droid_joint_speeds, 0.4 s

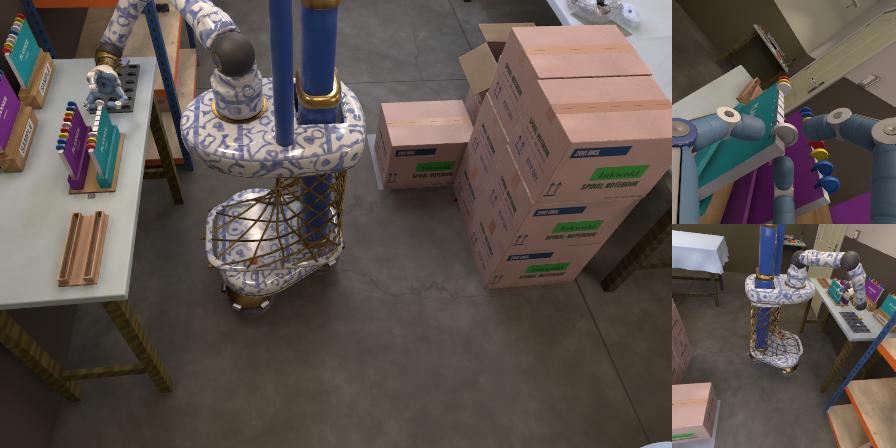R joints 57 70 31 94 38 88 -80, 446 -20 911, -2 100 2, 91 1 41, 35, tips 0 -26 133, 22 13 133, -22 12 133. Torso joints 513. Base. Camera -14 1177 1915, -12 -58 -80, -99 13 6

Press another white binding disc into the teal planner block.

[0.01, 0.01, -0.01, -0.04, -0.01, 0.03, 0.01, 0.76, 0.000, 0.000, 0.000, 0.000, 0.000, 0.000, 0.000, 0.000, 0.000, 0.000, 0.000, 0.000, 0.000]
